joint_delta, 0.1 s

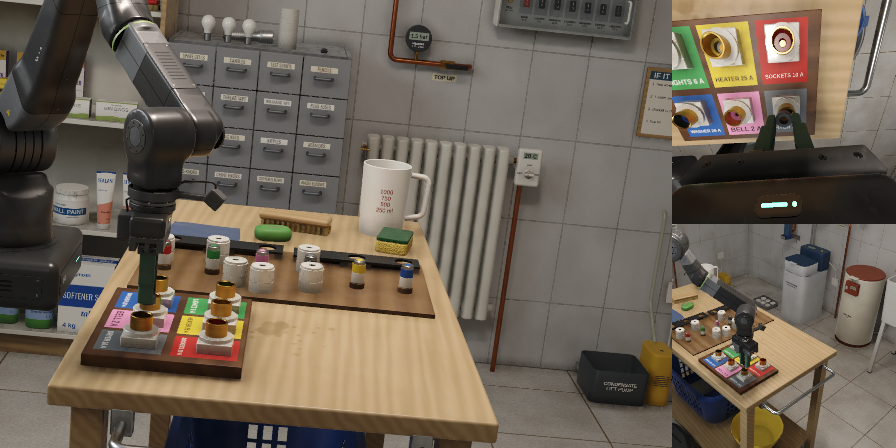R joints 50 42 80 0 57 -50, 353 -446 945, 0 0 -100, 1 -100 0, 23. Torso joints 476. Base. Camera 502 -1957 1447, 7 97 -24, 99 -4 10

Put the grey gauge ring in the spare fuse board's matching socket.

R507511502497487494494
